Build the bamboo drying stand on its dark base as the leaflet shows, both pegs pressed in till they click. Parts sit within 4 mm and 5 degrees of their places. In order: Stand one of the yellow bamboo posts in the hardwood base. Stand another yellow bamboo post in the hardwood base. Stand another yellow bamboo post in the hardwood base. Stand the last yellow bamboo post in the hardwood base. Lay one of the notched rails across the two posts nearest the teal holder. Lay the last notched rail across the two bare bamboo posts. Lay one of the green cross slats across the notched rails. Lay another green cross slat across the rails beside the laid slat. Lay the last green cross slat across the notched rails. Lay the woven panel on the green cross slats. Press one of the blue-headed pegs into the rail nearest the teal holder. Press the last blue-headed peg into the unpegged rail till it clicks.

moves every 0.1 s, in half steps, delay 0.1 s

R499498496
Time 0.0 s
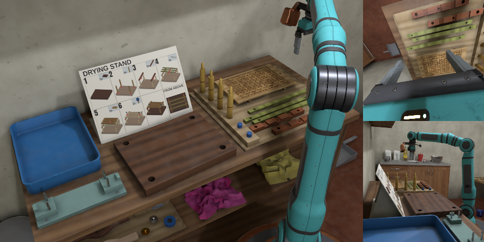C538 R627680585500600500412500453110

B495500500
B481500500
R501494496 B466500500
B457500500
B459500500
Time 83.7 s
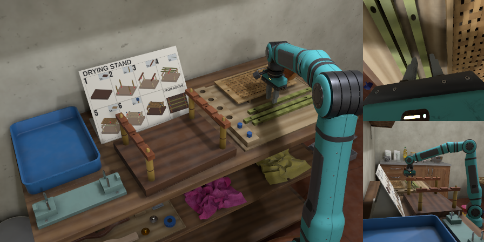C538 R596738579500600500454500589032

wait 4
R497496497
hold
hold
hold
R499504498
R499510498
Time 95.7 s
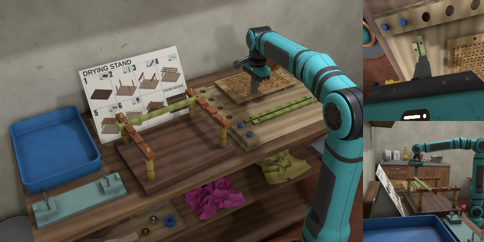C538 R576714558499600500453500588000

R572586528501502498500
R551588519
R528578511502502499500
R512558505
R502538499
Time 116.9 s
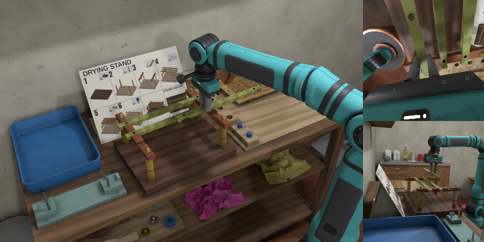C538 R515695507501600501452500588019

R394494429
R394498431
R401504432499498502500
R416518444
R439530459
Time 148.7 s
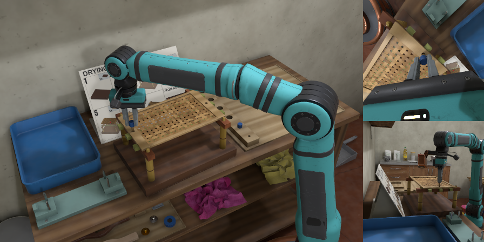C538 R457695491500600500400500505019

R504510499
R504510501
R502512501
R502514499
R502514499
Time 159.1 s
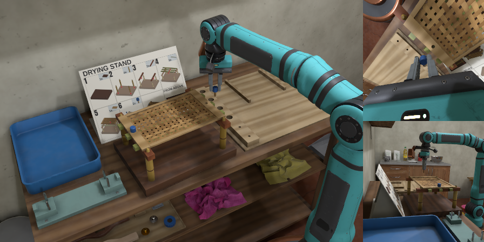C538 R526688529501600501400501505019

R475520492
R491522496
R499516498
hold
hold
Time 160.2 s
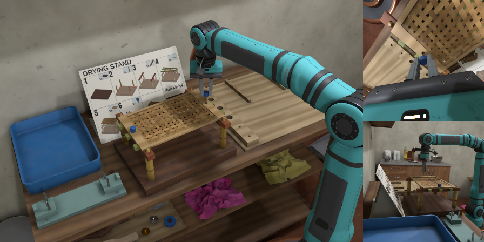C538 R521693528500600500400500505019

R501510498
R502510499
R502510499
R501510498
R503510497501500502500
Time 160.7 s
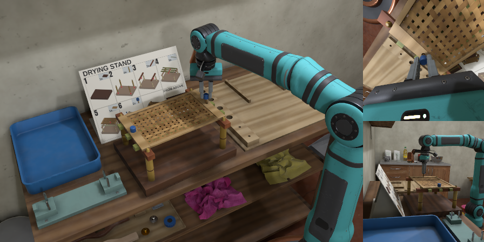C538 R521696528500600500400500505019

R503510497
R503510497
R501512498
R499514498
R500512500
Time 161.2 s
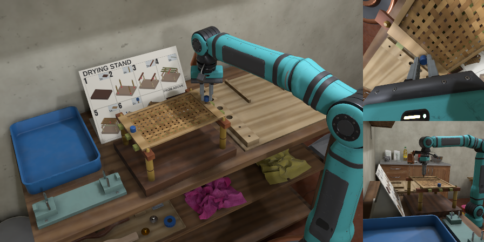C538 R522698528500600501400500505019

R499514498
R499516498
R499518498
R502520499
R502516499
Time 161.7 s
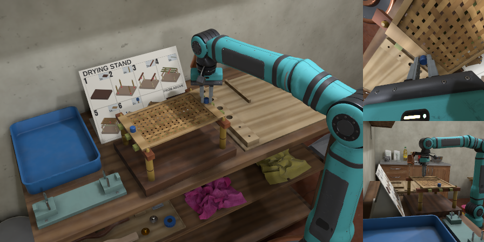C538 R521700528500600501400500505019

R501514498
R499516498
hold
hold
R499508498
R499500498
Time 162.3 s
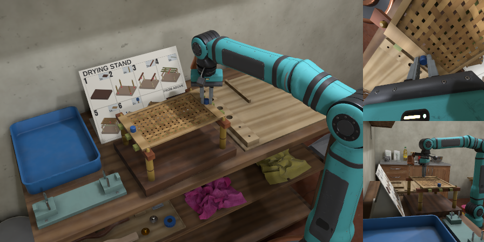C538 R522701528500600501400499505019

R501496498
R501492498
hold
hold
hold
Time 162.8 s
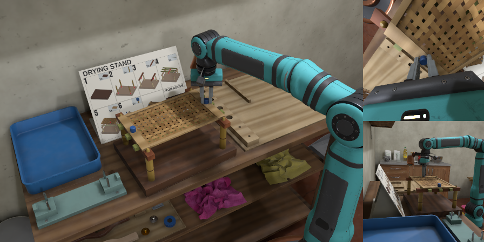C538 R521701528500600501400500505019

R501500498
R502502499498500501532
R502502499
R502500499500500500500
hold
R501496498
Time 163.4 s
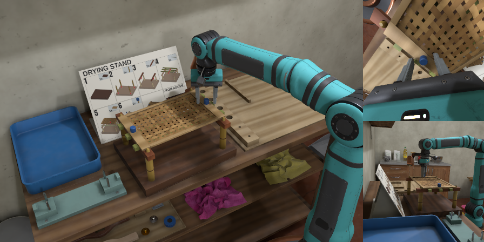C538 R522701528500600500400500505051

R501488498
R501474498
R501450498
R504426493
R514408475
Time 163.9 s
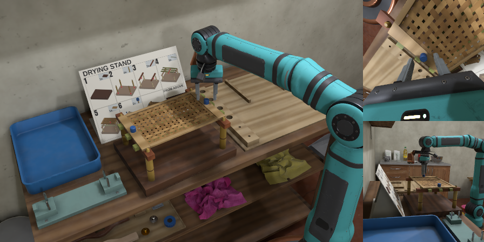C538 R522693528500600500400500505051

R525402456
R534412443
R536430442
R527454455
R517472471
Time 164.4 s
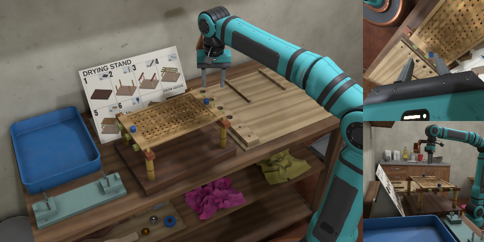C538 R528675517499600501400499505051

R508486485
hold
hold
hold
hold
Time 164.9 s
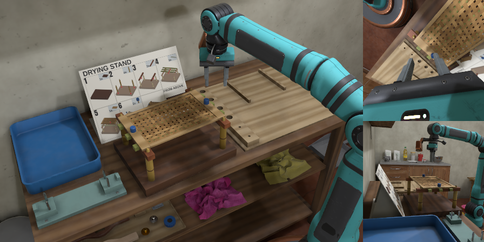C538 R529674515500600500400500505051

hold
hold
hold
hold
hold
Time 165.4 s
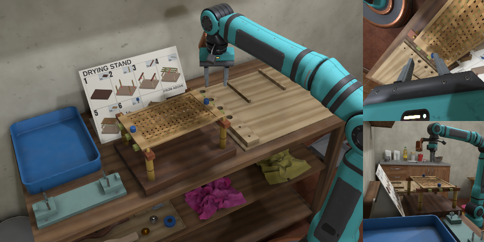C538 R529674515500600500400500505051

done
